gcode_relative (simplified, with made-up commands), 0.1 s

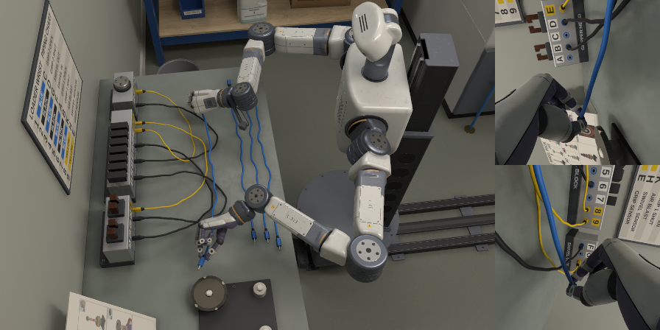R 623 -47 78, 51 -67 -54, 83 55 8, 0, tips 14 34 126, 17 52 126, 7 44 67, -10 41 59, -21 41 54. L 525 518 78, 25 80 -54, -97 24 -9, 0, tips 13 -37 124, 16 -57 126, 6 -44 67, -10 -42 60, -22 -41 54. Base. Camera 352 1065 1322, 5 -57 -82, -100 -6 -2

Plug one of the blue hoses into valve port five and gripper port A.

T1 G91 G1 X-0.7 Y2.3 Z1.1 A0.1 B0.5 C1.5 S0.0
T2 G91 G1 X0.1 Y0.8 Z1.3 A0.1 B0.4 C-1.6 S0.0
M100 (base) 0.4 0.1 0.0
